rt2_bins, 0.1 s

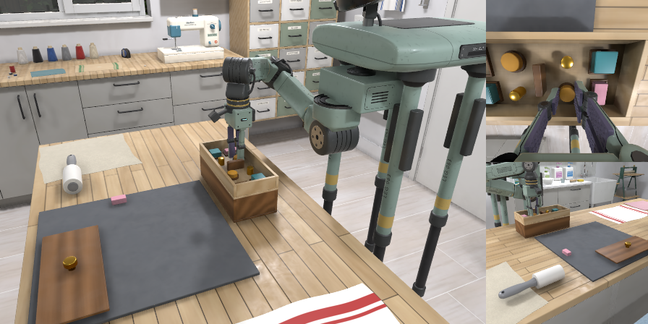R 490 -94 104, 0 0 -100, 0 -100 0, 26. Base. Camera 871 841 585, -35 -82 -45, -92 39 0

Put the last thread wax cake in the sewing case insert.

0 128 128 128 128 128 128 172 128 128 128
